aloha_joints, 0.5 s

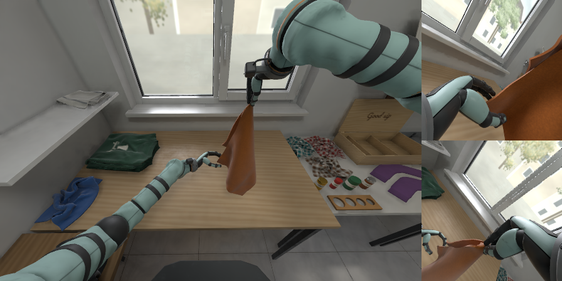R joints 97 61 -57 111 109 -106 97, 471 -116 1351, 10 1 -99, 98 14 10, 0, tips 9 31 105, 16 42 105, 3 38 103. L joints 33 15 -31 68 117 -39 13, 522 -43 1025, -19 -96 -18, -98 20 0, 40, tips 13 -13 104, 18 -66 105, 4 -66 105. Torso joints 392. Base. Head 0 40. Camera 86 -1 1533, 75 0 -66, 0 -100 0
[0.582, 0.256, -0.546, 1.179, 2.047, -0.678, 0.224, 0.50, 0.013, -0.013, 0.104, 0.018, -0.066, 0.105, 0.004, -0.066, 0.105, 1.687, 1.059, -0.993, 1.934, 1.895, -1.854, 1.691, 0.00, 0.009, 0.031, 0.105, 0.016, 0.042, 0.105, 0.003, 0.038, 0.103, 0.392, 0.000, 0.000, 0.000, 0.002, 0.700]

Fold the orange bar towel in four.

[0.581, 0.248, -0.554, 1.182, 2.034, -0.665, 0.226, 0.51, 0.013, -0.013, 0.104, 0.018, -0.065, 0.105, 0.004, -0.066, 0.105, 1.687, 1.059, -0.992, 1.933, 1.896, -1.854, 1.690, 0.00, 0.015, 0.049, 0.097, 0.016, 0.028, 0.099, 0.003, 0.036, 0.102, 0.392, 0.000, 0.000, 0.000, 0.001, 0.700]
